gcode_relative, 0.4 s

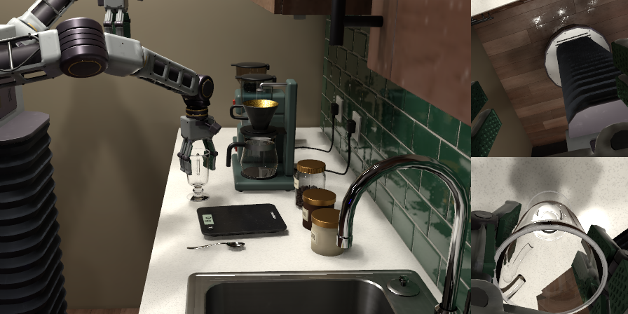R 631 49 101, 0 0 -100, -87 -50 0, 65. L 409 136 450, 0 0 -100, 0 -100 0, 112. Camera 672 -1447 620, 4 95 -31, 100 -4 1

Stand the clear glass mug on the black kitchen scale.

T1 G91 G1 X6.3 Y-8.2 Z41.7 A0.0 B0.2 C0.0 S55.3
T2 G91 G1 X0.4 Y0.2 Z-0.1
